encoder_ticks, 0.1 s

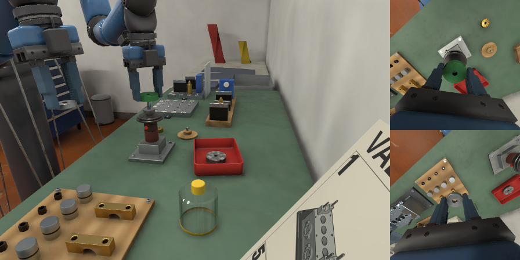R joints 24 -10 134 0 -115 0, 350 -334 221, 15 -6 -99, 40 92 0, 36. L joints -44 20 90 0 -109 0, 419 -107 175, 0 0 -100, 69 72 0, 53. Torso joints 845. Camera 672 -726 340, -19 91 -38, 98 19 -2
2316,1937,3569,2048,743,2047,36,1552,2270,3067,2050,805,2048,53,845

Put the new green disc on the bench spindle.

2316,1937,3569,2048,743,2048,26,1552,2265,3045,2050,833,2047,42,845
